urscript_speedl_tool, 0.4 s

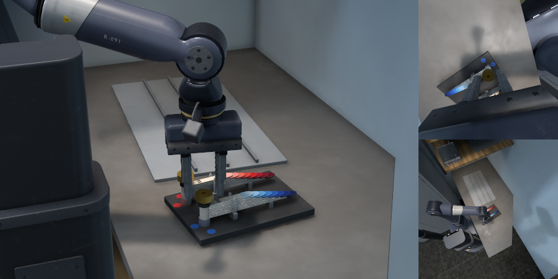R -14 540 949, 0 100 0, -99 0 -15, 38. Base. Camera 1402, 0 43 90, 100 1 0

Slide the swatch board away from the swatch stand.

speedl(in_tool([-0.078, -0.008, -0.062, 0.00, -0.04, -0.01]), a=5)
rq_move(204)
set_base([0.000, 0.000, 0.000])
